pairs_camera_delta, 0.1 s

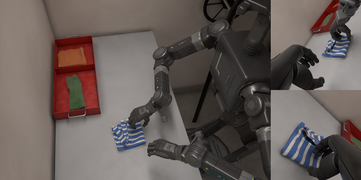R 21 188 1360, -5 63 78, -97 15 -18, 35, tips 15 22 124, 21 72 125, 4 72 125, -12 73 122, -28 75 110. L 105 276 1157, -23 50 84, 84 54 -9, 40, tips 15 -19 124, 21 -74 125, 4 -74 126, -12 -75 122, -28 -77 109. Base. Camera 1234, 0 -62 -79

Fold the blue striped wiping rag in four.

R: position x=+1 y=+5 z=+6 grip=+1 thumb thumb_x=+0 thumb_y=+0 thumb_z=+0 index index_x=+0 index_y=+0 index_z=+0 middle middle_x=+0 middle_y=+0 middle_z=+0 ring ring_x=+0 ring_y=+0 ring_z=+0 little little_x=+0 little_y=+0 little_z=+0 | L: position x=+0 y=+0 z=+0 grip=+1 thumb thumb_x=+0 thumb_y=+0 thumb_z=+0 middle middle_x=+0 middle_y=+0 middle_z=+0 ring ring_x=+0 ring_y=+0 ring_z=+0 little little_x=+0 little_y=+0 little_z=+0 | base forward=+0 left=+0 turn_left=+0.0
